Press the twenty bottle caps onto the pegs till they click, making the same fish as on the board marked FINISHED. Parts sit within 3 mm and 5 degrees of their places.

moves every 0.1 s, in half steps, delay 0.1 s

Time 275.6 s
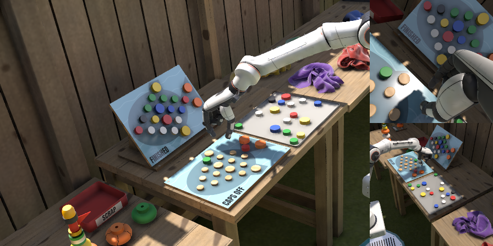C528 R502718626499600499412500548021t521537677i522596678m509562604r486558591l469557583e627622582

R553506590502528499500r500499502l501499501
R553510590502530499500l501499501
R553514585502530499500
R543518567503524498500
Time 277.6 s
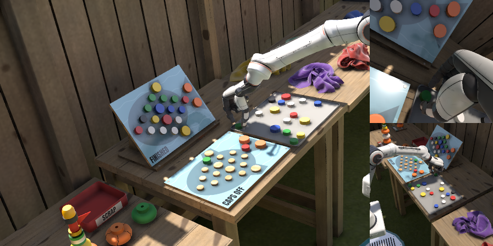C528 R519726656500600500435500576021t521537677i521596678m509562605r486557594l470555585e629623589

R520498479
R522498478
R514500485
R507504496
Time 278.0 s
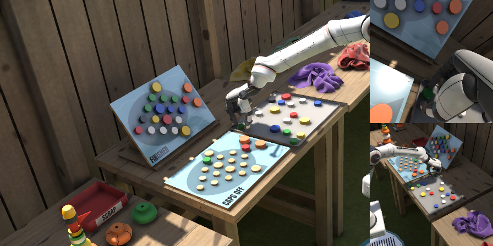C528 R523727652500600500435500576021t521537677i521597678m509562605r486557594l470555585e632621586

R502508503
R499510506
Ri501500500m499500500
hold
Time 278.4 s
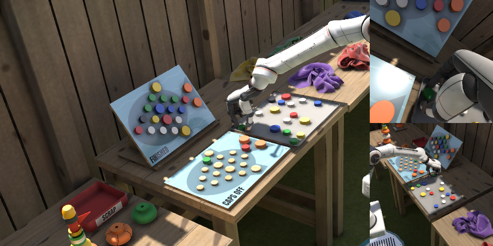C528 R523729652500600500435500576022t521536677i521597678m509562605r486557594l470555585e631621587

hold
R501498502t501507500i499496500
R499498503m501500500
Ri499496500
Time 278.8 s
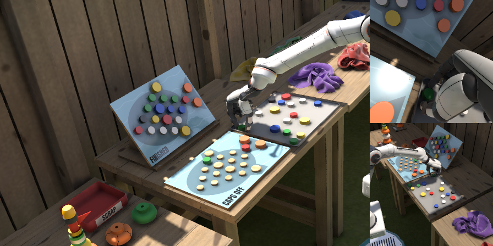C528 R522729652500600500435500576017t521539677i522594678m508562605r486557594l470555585e631621587

Rt500504500i500495500
Rt500505499i500496499r500500499l500500499
Rt501510497i501491498m500500496r500500496l501501497
Rt501514496i501488497m500499495l501501496
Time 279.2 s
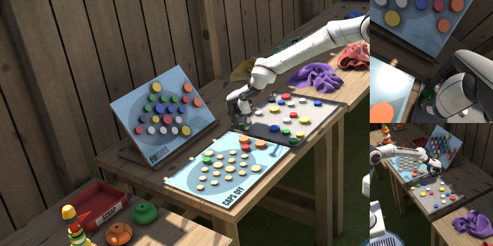C528 R522729652500600500435500576012t521542677i522591678m509562605r486557593l469555584e631621587

R503494501r500500496l501501496
R503478501i502488497m500500495r500500496l501501496
R501462494500498500500m500500495r500500496
R490456475500490500500i502489497r500501496l500501497
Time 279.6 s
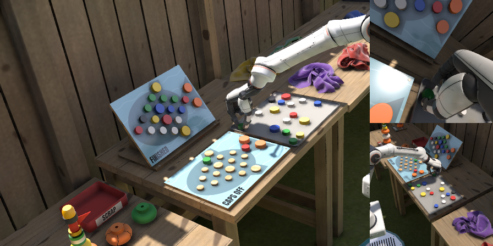C528 R522726653500600500435500576010t522544676i522590678m509561599r486557588l470557579e631621587

R479462451500480500500t500510497i501490497m500500496r500501496l500501497
R467470430500472500500t501510498i501491497m500500496r500501496l500501497
R462474415500466500500t501509498m500500496r500501496l500501497
R457480408500464500500t501511497i501489497m500501496l500501497
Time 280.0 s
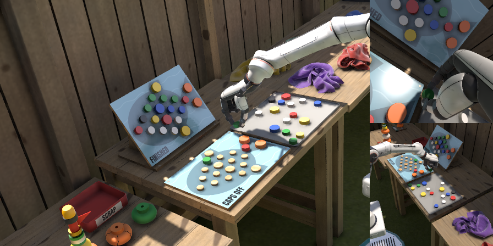C528 R515718639501600501421500561010t521544676i522590678m510561593r486558583l469558575e634619583

R456486407498464501500t501512497r499501497
R459494407498464501500m500502498r499502498
R459498407498464501500i502488497m500502498
R456502407497466502500r500502499l500500499
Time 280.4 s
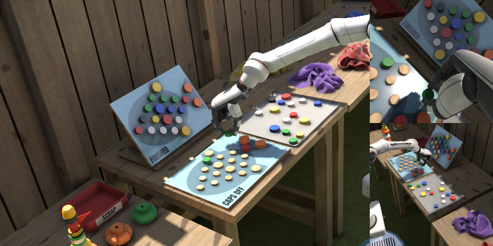C528 R507717621501600501409500541011t521544676i522590678m510563590r486559580l469559573e632619580

R457506408497466502500
R466510424498470501500
R476510444498478501500
R490506471
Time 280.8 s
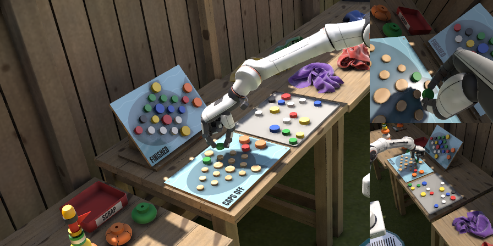C528 R498718604501600502402500519011t521544676i522590678m510564589r486561579l469559572e627621578

R498502489497496502500
hold
hold
R503516501
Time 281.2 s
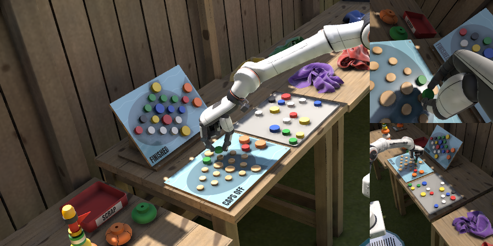C528 R497719601500600500401500516011t521544676i522590678m510564589r486561579l469559572e626622578

R504532499
R504536499
R503528501
R503516501
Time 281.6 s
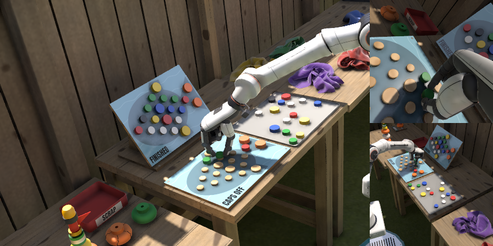C528 R497726601500600500401500516011t521544676i522590678m510564589r486561579l469559572e624623578

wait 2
R502500499t501508498i501492498
R502498499t500503499i500497499
Rt500499500i500501500
Rt500499500i500501500
Rt500498500i500502500
R503494501t500498500i500502500
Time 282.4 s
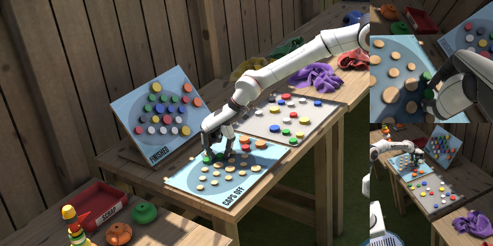C528 R497727601500600500401500516014t521542676i522592678m510564589r486561579l469559572e624623578

R503480501t500493500i500506500m500499502r500499502l500499502
R505464504500502500500t500490500i500509500m500499508r500496505
R520466523500508500500i500507500m499499508r500497508l501497507
R537476545500516500500m499500508r500499506l501499504
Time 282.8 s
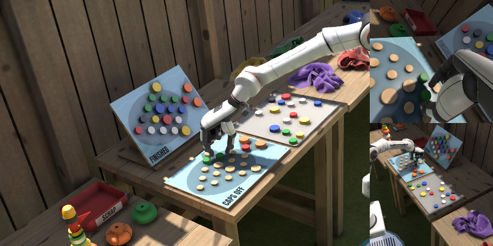C528 R499722603500600500402500518027t521533677i522600678m509563595r486557584l468558575e627622578

R554486565500522500500t500499500m499500508r500500504l501498508
R560488575500526500500m500500503r500500503l501499506
R565490579500528500500m500500503r500500503l501499506
R565492579502528499500m500500503r500500503
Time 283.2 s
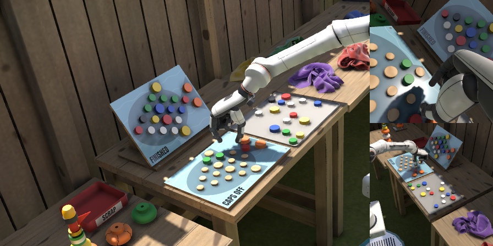C528 R509719616499600500406499534029t521532676i522601678m509563601r486557589l469556583e633619579

R565494579502528499500r500500503
R565494582501528497500m500500503r500500503
R565496582501528497500m500499502
R565498582502528499500
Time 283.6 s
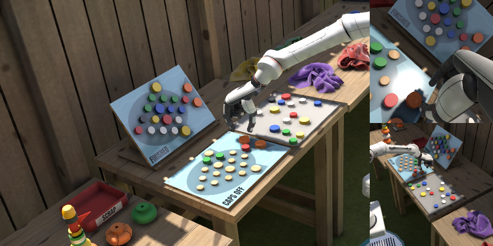C528 R524718635499600499416500555028t521532676i522601678m509562605r486558593l470556585e642616580

R565500579502528499500m500500501
R566500581502528499500
R565502582502528499500
R565504582502528499500
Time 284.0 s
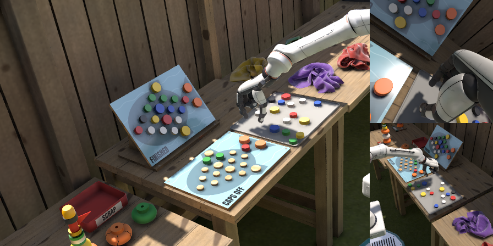C528 R536719650499600499428500569028t521532676i522601678m509562605r486558593l470556585e645615581

R565506579502528496500
R566506581502528496500
R565510582502528499500
R561512577502526499500
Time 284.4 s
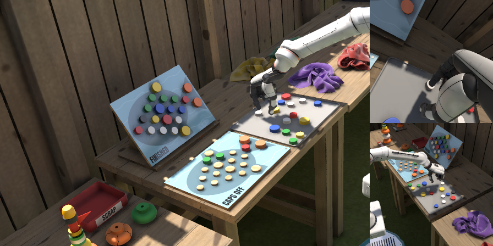C528 R551721670499600499445500584028t521532677i522601678m509562605r486558593l470556585e647615585

R553514563502522499500
R540514548503518498500
R521508527503510498500
hold
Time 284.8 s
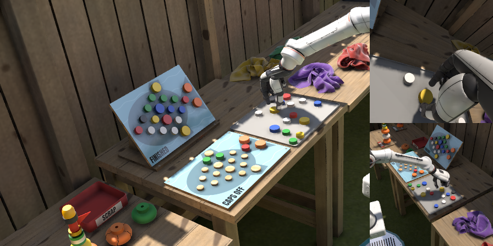C528 R560724680500600499456500590028t521532676i522601678m509562605r486558593l470556585e647616588

hold
hold
R503512498
R503524498
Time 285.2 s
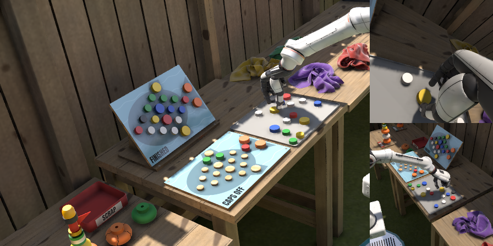C528 R560724680500600500457500590028t521532676i522601678m509562605r486558593l470556585e646616588

R502526499
R503516501
R503508501
hold
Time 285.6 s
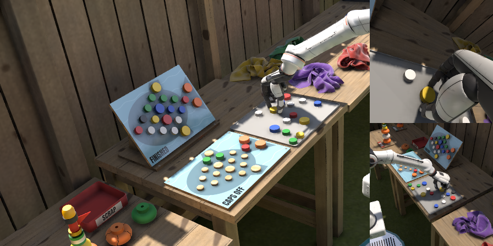C528 R560729680500600500457500590028t521532676i522601678m509562605r486558593l470556585e645617590

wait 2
R502500499t500505500i499496500
R502498499
hold
Rt500505500i500495500
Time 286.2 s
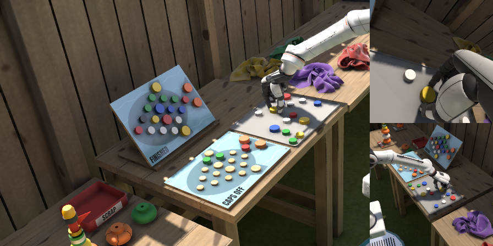C528 R560729680500600500457500590025t521534677i521599678m509562605r486558593l470556585e645617590

Rt500502500i500497500
Rt501507499i501493499m500500497r500500498l500500497
Rt501512497i501488497m500499495r500500496l501500496
R502494499t501512497r500500496l501501496
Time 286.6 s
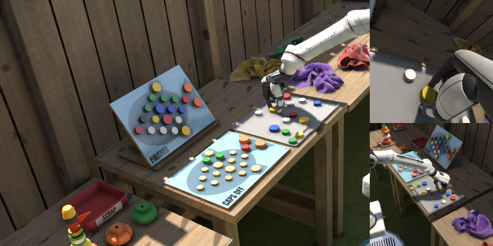C528 R560729680500600500457500590019t521538677i522595678m509562604r486558592l470556583e645617590

R502480499t501512497i501489497m500500495r500500496l501501496
R499464496m500500495r500500496l501501496
R482462481500492500500r500500496
R461468461500484500500m500500496r500501496l500501497
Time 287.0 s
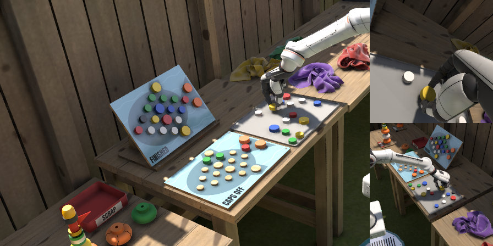C528 R559724680500600500456500590017t521539676i521594677m509561597r486557587l470557578e646616588

R444476442500476500500m500500496r499501496l500501497
R435480433500474500500
R430482429498472501500i502489498m500501496r499501496l500501497
R429486427498472501500
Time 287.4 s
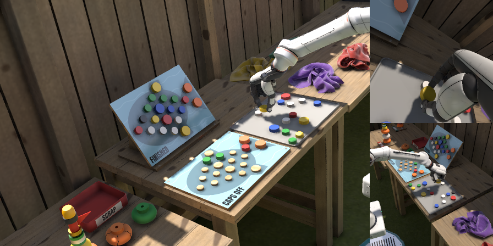C528 R544719665501600501439500579017t521539676i521594677m509562592r486558582l469558574e645616585

R429488427498472501500
R429490427498472501500m500502498r500502499l500501499
R427492428499472503500
R429494427498472504500
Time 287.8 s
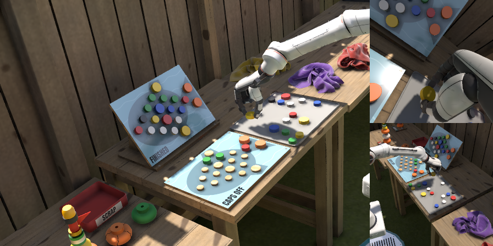C528 R531717652501600501426500567018t522539676i522595678m509564590r486560580l469559573e642616584

R429494427497470502500
R429496427498472501500
R430498429499472503500
R429500427498472504500
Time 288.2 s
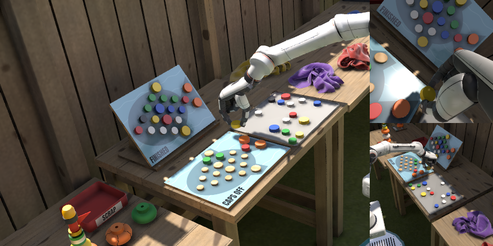C528 R515717636501600501413500550019t522539676i522595678m509564589r486560580l469560572e635618583

R430502429497472502500
R429502427498472501500
R429504430499472503500
R431506431498472504500
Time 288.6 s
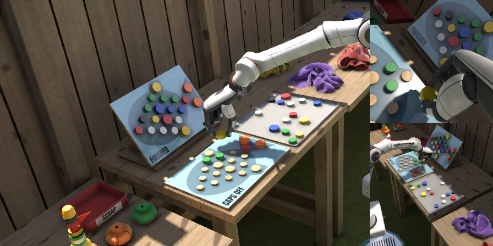C528 R499717621501600501405501530019t522539676i522595678m509564589r486560580l469560572e627623583

R445508443497478502500
R459508458498484501500
R478504478499492503500
R496500493
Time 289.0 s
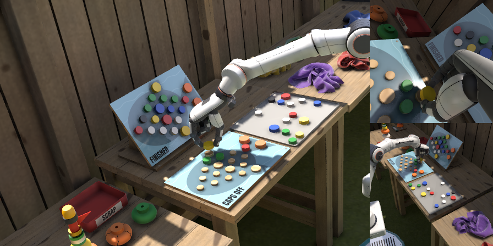C528 R488719610501600501401501516019t522539676i522595678m509564589r486560580l469560572e617628582

hold
hold
R503514501498500501500
R503532501
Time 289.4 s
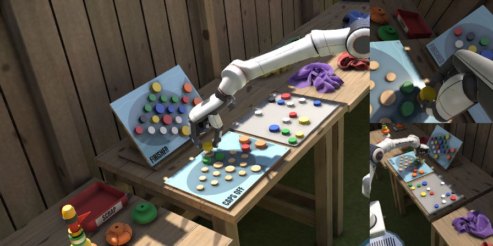C528 R487719610500600500401500516019t522539676i522595678m509564589r486560580l469560572e617628582

R503538501
R503528501
R504514499
hold
